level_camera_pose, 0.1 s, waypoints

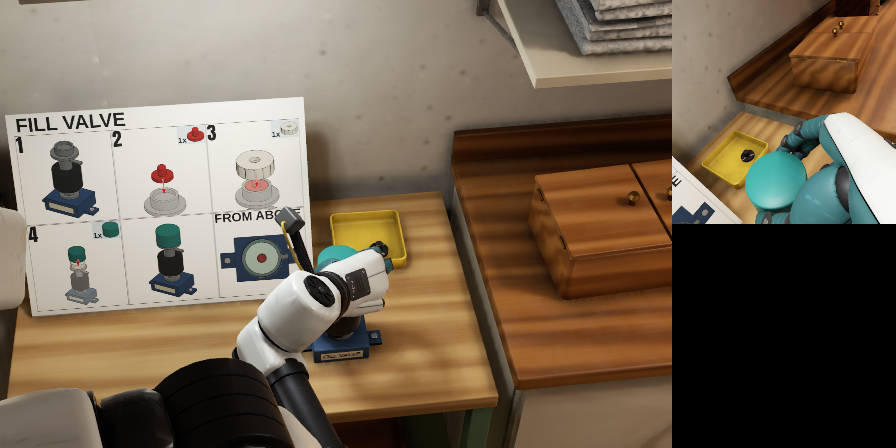R 8 1023 930, -24 70 67, 94 0 34, 51, tips 17 14 124, 24 80 125, 6 80 125, -10 42 56, -22 41 51. Base. Camera 1187, 0 71 70, 100 0 0
R502756482476570567594500534051t500500500i500500500m500500500r500500500l500500500 B500500500

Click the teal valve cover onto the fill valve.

R502758482476570567594500534036t502539488i498478496m500478494
